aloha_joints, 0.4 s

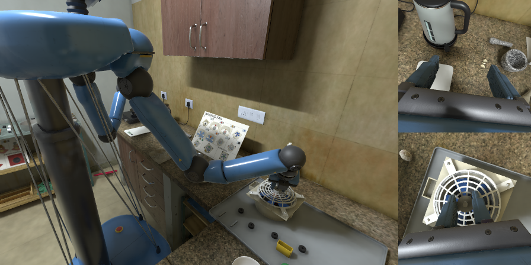R joints 67 31 84 32 -110 107, 392 -656 849, 47 17 -86, 34 -94 0, 30. L joints 28 10 134 27 -104 158, 513 338 957, 70 -12 -71, -16 -99 0, 94. Torso joints 567. Base. Camera -283 -775 1326, 73 57 -39, 63 -78 3
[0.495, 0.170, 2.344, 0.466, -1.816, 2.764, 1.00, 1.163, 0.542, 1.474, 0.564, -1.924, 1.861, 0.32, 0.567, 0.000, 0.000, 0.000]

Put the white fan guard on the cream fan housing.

[0.495, 0.170, 2.344, 0.466, -1.816, 2.764, 1.00, 1.162, 0.539, 1.467, 0.562, -1.914, 1.855, 0.48, 0.567, 0.000, 0.000, 0.000]
